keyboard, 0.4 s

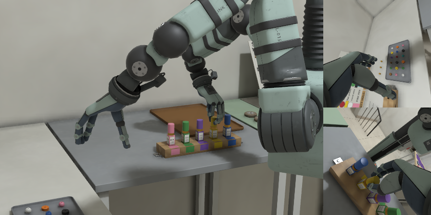R 177 550 1696, 0 100 1, 56 1 -83, 16, tips 13 25 105, 20 52 105, 5 53 106, -9 37 47. L -117 391 1060, 0 100 0, 92 0 -38, 81, tips 13 10 103, 18 -89 104, 3 -89 105, -11 -90 102. Base. Camera 1444, 0 29 96, 100 0 0

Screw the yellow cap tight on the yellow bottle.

R> r2 q18 z5 thumb 0 -4 0 index 0 4 0 middle 0 5 0
